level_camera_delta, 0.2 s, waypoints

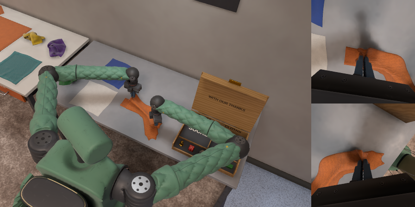R 55 1387 961, 0 100 0, 16 0 -99, 4. L -103 1385 1191, 0 100 0, 90 0 -44, 4. Base. Camera 2258, 3 78 63, 100 -4 0

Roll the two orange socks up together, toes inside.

R491514494500500500499 L490514494500500500499 B500500500
